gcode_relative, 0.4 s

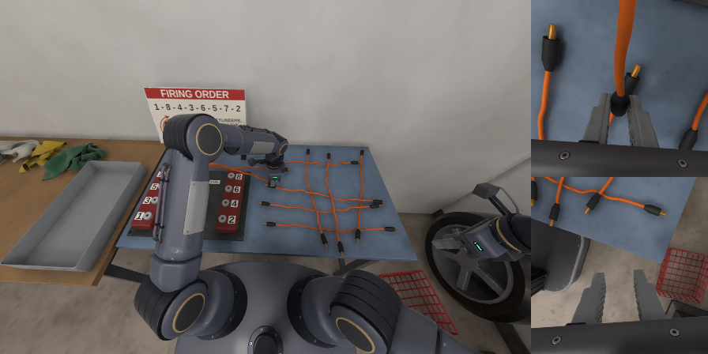R 210 -448 241, 19 9 -98, 41 -91 0, 28. L 508 -6 58, 0 2 -100, 99 11 0, 17. Base. Head 3 53. Camera 46 1 701, 60 3 -80, 5 -100 0

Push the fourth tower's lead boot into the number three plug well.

T2 G91 G1 X-19.9 Y56.1 Z75.4 A7.0 B0.5 C-17.1 S0.2
